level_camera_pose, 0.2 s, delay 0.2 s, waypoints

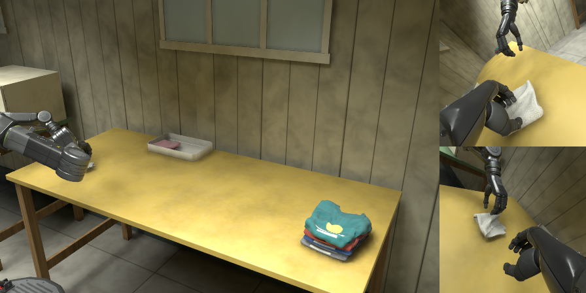R -649 788 1701, 2 98 18, 7 -18 98, 30, tips 15 24 125, 21 69 126, 4 69 125, -12 70 121, -27 72 109. L -768 841 1884, 21 97 -13, -83 25 50, 35, tips 15 -22 124, 21 -72 126, 4 -72 125, -13 -73 122, -27 -74 109. Base. Camera 905, -1 39 92, 100 2 0
R338697675502598518507482598030t500500500i500500500m500500500r500500500l500500500 L308710721521597487417525550035t500500500i500500500m500500500r500500500l500500500 B500500500

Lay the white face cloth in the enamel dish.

R339697675501598517510483598030t500501499l500499500 L307712721522597487417525550035
